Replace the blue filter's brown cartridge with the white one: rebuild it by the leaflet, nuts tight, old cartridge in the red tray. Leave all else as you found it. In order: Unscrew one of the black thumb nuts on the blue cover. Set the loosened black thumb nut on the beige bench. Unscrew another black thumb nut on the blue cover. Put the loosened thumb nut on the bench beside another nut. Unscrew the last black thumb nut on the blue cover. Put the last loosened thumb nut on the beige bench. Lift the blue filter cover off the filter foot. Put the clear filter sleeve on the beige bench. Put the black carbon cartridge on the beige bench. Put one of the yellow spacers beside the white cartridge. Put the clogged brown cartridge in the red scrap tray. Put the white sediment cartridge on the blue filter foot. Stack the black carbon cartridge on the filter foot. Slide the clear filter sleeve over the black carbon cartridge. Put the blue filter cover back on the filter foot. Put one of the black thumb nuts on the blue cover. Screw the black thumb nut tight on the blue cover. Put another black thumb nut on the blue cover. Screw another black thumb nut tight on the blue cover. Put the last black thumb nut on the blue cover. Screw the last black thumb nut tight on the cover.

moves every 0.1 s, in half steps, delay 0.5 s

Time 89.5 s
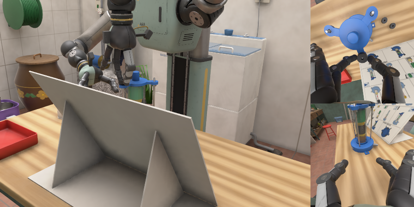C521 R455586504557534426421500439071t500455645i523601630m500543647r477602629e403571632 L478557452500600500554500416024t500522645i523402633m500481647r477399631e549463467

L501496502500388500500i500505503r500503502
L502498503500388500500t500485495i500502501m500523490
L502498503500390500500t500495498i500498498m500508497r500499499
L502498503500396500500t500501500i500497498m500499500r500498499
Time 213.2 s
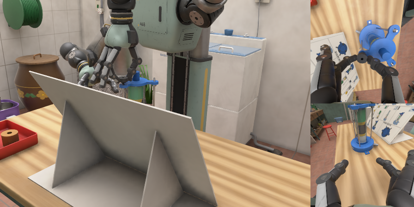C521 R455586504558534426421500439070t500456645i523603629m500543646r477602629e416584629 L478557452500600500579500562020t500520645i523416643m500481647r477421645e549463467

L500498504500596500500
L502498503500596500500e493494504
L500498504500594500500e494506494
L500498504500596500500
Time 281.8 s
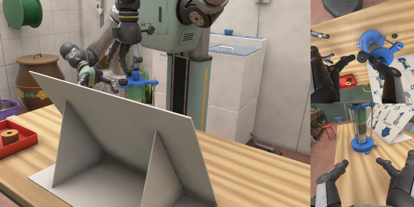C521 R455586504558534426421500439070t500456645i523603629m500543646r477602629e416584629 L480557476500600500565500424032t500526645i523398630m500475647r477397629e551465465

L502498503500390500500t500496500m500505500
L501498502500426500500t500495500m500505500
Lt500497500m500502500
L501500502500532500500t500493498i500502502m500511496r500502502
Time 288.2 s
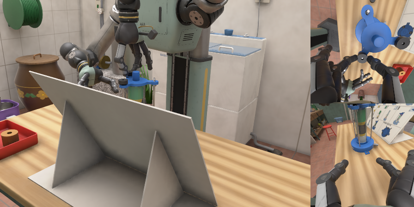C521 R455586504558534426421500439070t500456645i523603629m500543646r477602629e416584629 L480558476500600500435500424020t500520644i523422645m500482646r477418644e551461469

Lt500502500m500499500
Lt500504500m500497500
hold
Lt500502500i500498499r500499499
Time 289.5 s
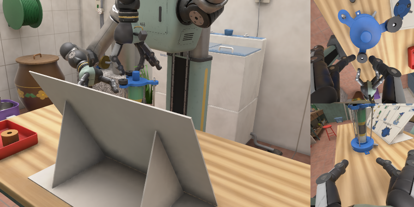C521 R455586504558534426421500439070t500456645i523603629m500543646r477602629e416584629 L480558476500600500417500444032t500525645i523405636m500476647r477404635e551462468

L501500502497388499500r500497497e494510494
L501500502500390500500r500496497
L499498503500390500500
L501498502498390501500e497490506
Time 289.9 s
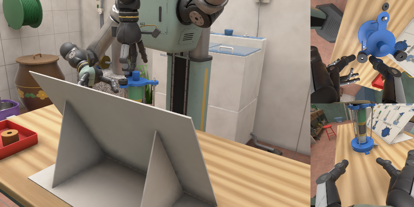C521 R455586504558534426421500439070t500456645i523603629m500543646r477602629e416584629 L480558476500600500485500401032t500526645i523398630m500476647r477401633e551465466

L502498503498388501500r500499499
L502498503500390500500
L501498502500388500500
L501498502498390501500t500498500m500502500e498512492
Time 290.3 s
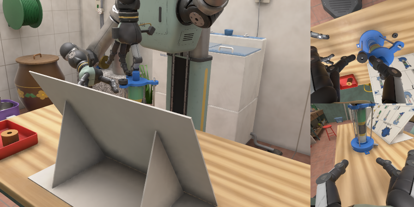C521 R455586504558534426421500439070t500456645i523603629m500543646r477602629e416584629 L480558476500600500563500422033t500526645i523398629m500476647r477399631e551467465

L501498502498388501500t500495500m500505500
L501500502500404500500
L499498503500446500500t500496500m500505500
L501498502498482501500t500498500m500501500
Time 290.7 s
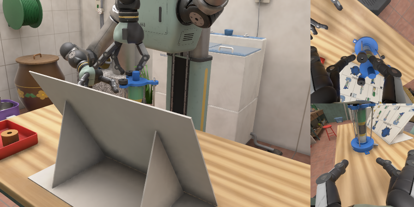C521 R455586504558534426421500439070t500456645i523603629m500543646r477602629e416584629 L480558476501600500600499494033t500526645i523398629m500476647r477397629e551466465

L501498502t500494498i500501501m500509497r500501501
Lt500486495i500505504m500521491r500505505
L501498502500512500500t500479491i500506505m500532484r500506505
L501498502502548499500t500476489i500506505m500535481r500506505
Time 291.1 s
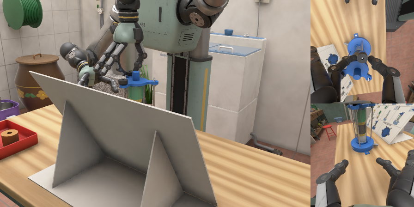C521 R455586504558534426421500439070t500456645i523603629m500543646r477602629e416584629 L480558476500600500578500563026t500523645i523398629m500479647r477398629e551468464

L500498504502580499500t500480492i500506505m500530486r500508506e496498500
L500496504500594500500t500481493i500506505m500528487r500505504
L502496503500596500500t500479492i500507505m500531485
L502496503500596500500t500477490m500534482r500501501
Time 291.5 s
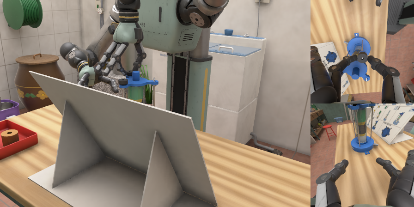C521 R455586504558534426421500439070t500456645i523603629m500543646r477602629e416584629 L480558476500600499576500565022t500521644i523400631m500481646r477399631e551468464

L501496502500596500500e497494502
L501498502502596499500t500478490i500504502m500533483
L501498502502590499500t500479491i500504502m500532484
L501496502500576500500i500504502
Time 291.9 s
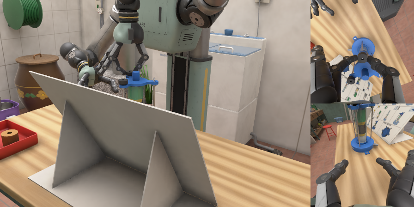C521 R455586504558534426421500439070t500456645i523603629m500543646r477602629e416584629 L480558476500600500599500512021t500521644i523407637m500482646r477410640e551467465

L501496502500562500500t500480491i500505502e497498504
L501496502500556500500
L501496502500556500500i500505502m500531485
L501496502500556500500t500480492i500504502
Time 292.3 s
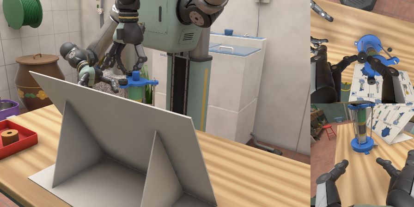C521 R455586504558534426421500439070t500456645i523603629m500543646r477602629e416584629 L480558476500600500583500444020t500520644i523413641m500482646r477412640e551465465

L504496503500556500500
L501496502500556500500
L501498502500556500500e494498501
L501498502500556500500t500482492m500529486
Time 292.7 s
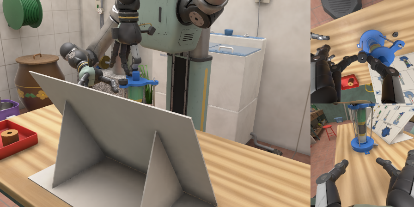C521 R455586504558534426421500439070t500456645i523603629m500543646r477602629e416584629 L480558476500600500548500412020t500520644i523418643m500482646r477412641e551464467

L501496502500554500500
L501496502498540501500t500483493m500528487
L501498502498526501500
L501498502500520500500
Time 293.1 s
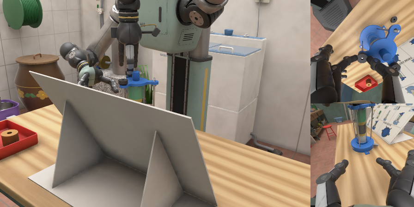C521 R455586504558534426421500439070t500456645i523603629m500543646r477602629e416584629 L480558476500600500509500400019t500519644i523422645m500482646r477412641e551462468

L501498502500520500500
L501498502500496500500
hold
hold
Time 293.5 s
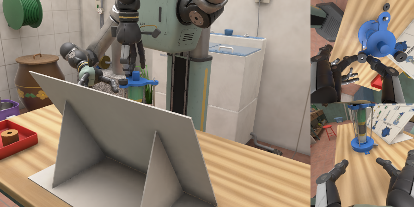C521 R455586504558534426421500439070t500456645i523603629m500543646r477602629e416584629 L480558476500600500476500403019t500520644i523422645m500482646r477412641e551462468

hold
hold
L501498502498500501500t500489496m500519493
L501498502498498501500t500497499m500505499r500499500
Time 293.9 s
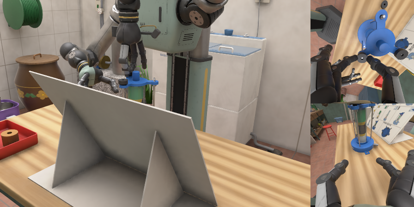C521 R455586504558534426421500439070t500456645i523603629m500543646r477602629e416584629 L480558476500600500473500404019t500520644i523422645m500482646r477412641e551461469

L501498502500498500500t500501500m500499500
hold
L501494502500502500500t500501500
L501486502500504500500t500501500m500500499
L502468503500504500500t500504500m500497500
L504450500t500505500i500490495m500495500r500494496
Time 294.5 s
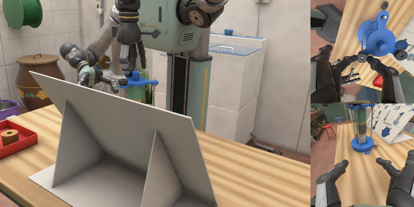C521 R455586504558534426421500439070t500456645i523603629m500543646r477602629e416584629 L480558476500600500474499403020t500520644i523422645m500482646r477412641e551461469

L515444490500504500500t500505500i500484491r500490493
L526446476500506500500i500481488r500490492
L544462460500506500500r500493494
L561480445500506500500i500490492e552500512
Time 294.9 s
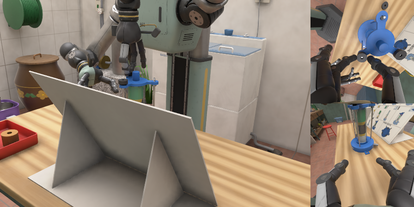C521 R455586504558534426421500439070t500456645i523603629m500543646r477602629e416584629 L480557476500600500473500404024t500521644i523422645m500479646r477412640e552461469

L568498437499508498500i500494495e554496518
L568512437499508498500e545500516
L559534446497508499500i500498498e537516497
L547556458497508499500
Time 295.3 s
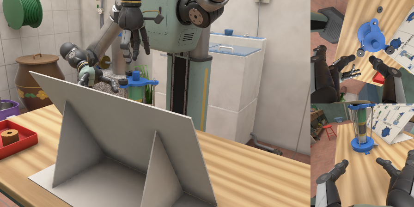C521 R455586504558534426421500439070t500456645i523603629m500543646r477602629e416584629 L483546474500600500470500405033t500526644i523408638m500475646r477403634e557458472

L536578466499508498500i500499499
L532592471500508500500
L529596475498506501500
L529596477498506501500
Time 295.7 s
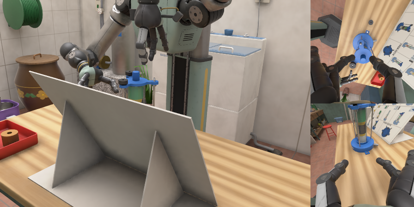C521 R455586504558534426421500439070t500456645i523603629m500543646r477602629e416584629 L497545460500600500465500406034t500527644i523399630m500474646r477404635e569458475

L527594478498508501500
L527592478498508501500
L522584481497506499500
L517576486499504498500
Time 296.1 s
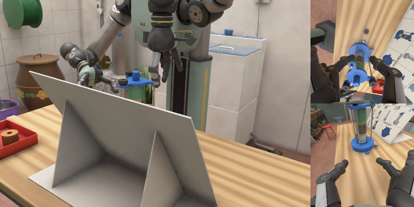C521 R455586504558534426421500439070t500456645i523603629m500543646r477602629e416584629 L505561452500600500459500409035t500527644i523398629m500474646r477404635e574466470

L511556491500504500500
L508538498
L503522501
L499512503
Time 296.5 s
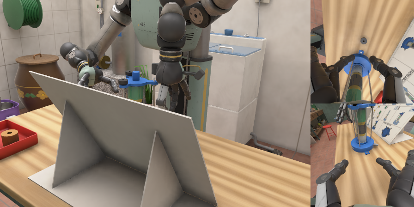C521 R455586504558534426421500439070t500456645i523603629m500543646r477602629e416584629 L511582446499600500454500411035t500527644i523397629m500474646r477404635e576476465

hold
hold
hold
hold
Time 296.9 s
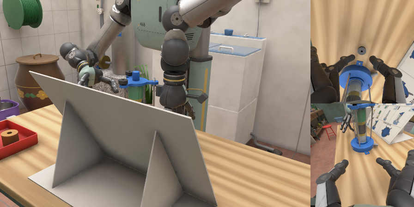C521 R455586504558534426421500439070t500456645i523603629m500543646r477602629e416584629 L514595443500600500452500412035t500527644i523397629m500474646r477404635e574482461

hold
hold
hold
L502508503
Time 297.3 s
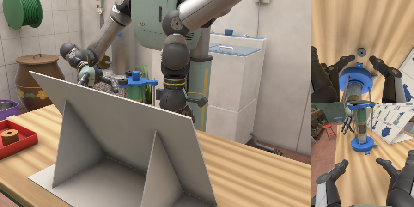C521 R455586504558534426421500439070t500456645i523603629m500543646r477602629e416584629 L514597443500600500452500412035t500527644i523397629m500474646r477404635e573483461

L502520503
L501528502
L501530502m500501500r500494495
L501524502t500496500m500505500
L501514502
Lr500497497
Lt500496500m500505500
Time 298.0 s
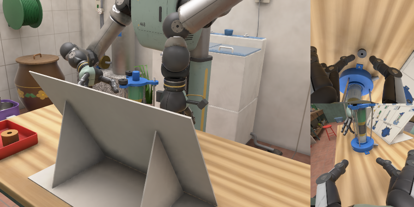C521 R455586504558534426421500439070t500456645i523603629m500543646r477602629e416584629 L514600443500600500452500412035t500527644i523397629m500474646r477404635e572484460

hold
Lt500496500
Lt500499500m500503499
Lt500495498i500503503m500510496r500499499
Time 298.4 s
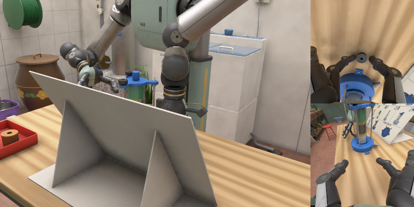C521 R455586504558534426421500439070t500456645i523603629m500543646r477602629e416584629 L514605443500600500452500412029t500525644i523397629m500478646r477399630e570486459

L499492503t500491496i500505504m500517493r500502502
L500484504t500488496i500506505m500519493r500505504
L501464506500496500500i500506505r500506505
L501446511500490500500i500506505r500506505
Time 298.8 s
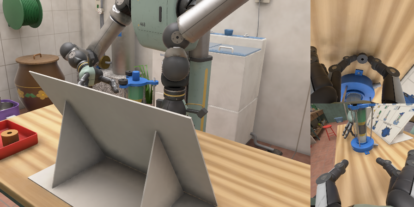C521 R455586504558534426421500439070t500456645i523603629m500543646r477602629e416584629 L514605443500600500452500412023t500522645i523397629m500481647r477400632e570486459

L502426520498482501500i500507505r500506504e531482519
L502410529500474500500i500507505e536480524
L502398533500466500500i500507504
L502394536499462498500i500507504
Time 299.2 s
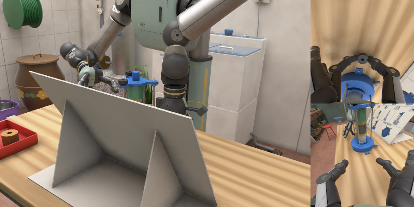C521 R455586504558534426421500439070t500456645i523603629m500543646r477602629e416584629 L514603443500600500452500412020t500521644i523402633m500483646r477404635e571485459

L503392537501462497500i500507504e517450534
L503392537502462499500i500507504e507424549
L500396537502460499500e502416556
L495402537502460499500
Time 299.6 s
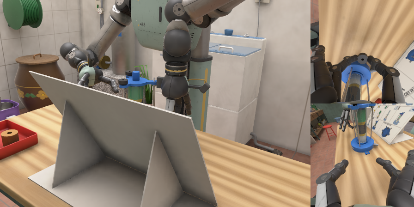C521 R455586504558534426421500439070t500456645i523603629m500543646r477602629e416584629 L514586448499600500467499406020t500521644i523410639m500483646r477414642e578482463

L476422531502462499500i500503501
L456448524500462500500
L438478516499466498500
L432498510502472499500e430484482
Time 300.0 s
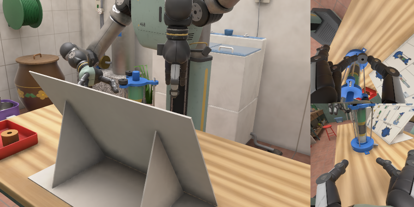C521 R455586504558534426421500439070t500456645i523603629m500543646r477602629e416584629 L515564455499600499495499400020t500521644i523418643m500483646r477415643e584471472

L447506507502478499500e447496479
L465504503501486502500
L486500503
hold
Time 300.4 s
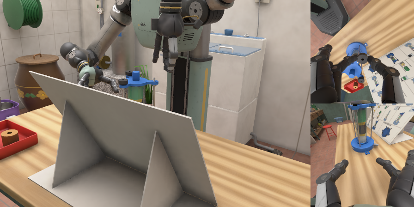C521 R455586504558534426421500439070t500456645i523603629m500543646r477602629e416584629 L508549461500600499524499403020t500521644i523422645m500483646r477415643e581460479

hold
hold
hold
hold
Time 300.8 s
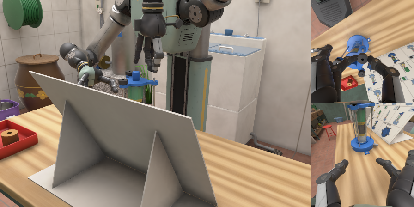C521 R455586504558534426421500439070t500456645i523603629m500543646r477602629e416584629 L498550462500600500537500407020t500521644i523422645m500483646r477415643e570457476

hold
L505504504
L509512504
L511516503
L509518504
L506518503
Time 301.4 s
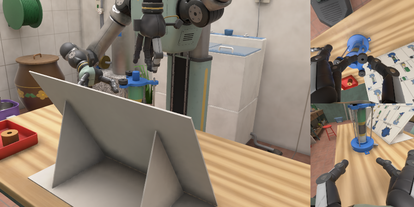C521 R455586504558534426421500439070t500456645i523603629m500543646r477602629e416584629 L498550462500600500537500407020t500521644i523422645m500483646r477415643e570458476

L502516503
L499510503
L501506502
hold
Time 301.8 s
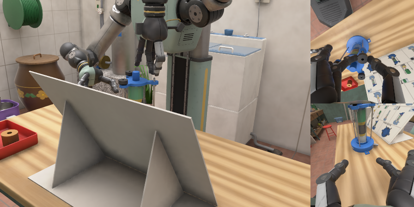C521 R455586504558534426421500439070t500456645i523603629m500543646r477602629e416584629 L499553462500600500537500407020t500521644i523422645m500483646r477415643e571459475

L501500502500506500500
L499498503500544500500
L499498503500584500500
L501498502498602501500
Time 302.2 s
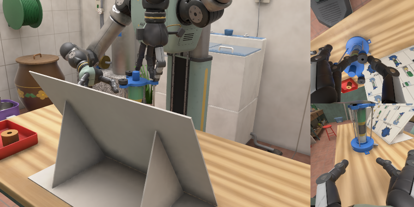C521 R455586504558534426421500439070t500456645i523603629m500543646r477602629e416584629 L500557462500600500537500407020t500521644i523422645m500483646r477415643e571460474

L501496502498606501500
L499496503500606500500
L499498503500606500500
L499498503500606500500
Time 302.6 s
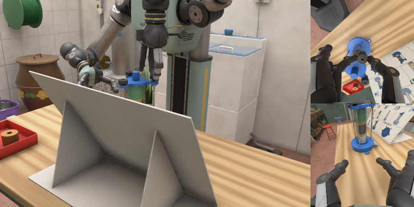C521 R455586504558534426421500439070t500456645i523603629m500543646r477602629e416584629 L500557462500600500516500401020t500521644i523422645m500483646r477415643e570460474

L499498503500606500500e494496501
L499498503500606500500e500512488
L499498503500606500500
L500498504500606500500
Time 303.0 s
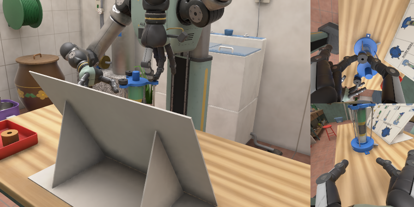C521 R455586504558534426421500439070t500456645i523603629m500543646r477602629e416584629 L500557462500600500441500419020t500521644i523422645m500482646r477415643e570457476

L500496504500608500500
L500498504500606500500e500504496
L500498504500606500500e502514487
L500498504500606500500
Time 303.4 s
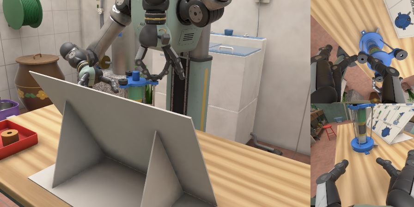C521 R455586504558534426421500439070t500456645i523603629m500543646r477602629e416584629 L500557462500600500401500485020t500520644i523422645m500482646r477415643e569457476

L500498504502606499500
L500496504502606499500
L500496504500600500500
L502498503501562502500
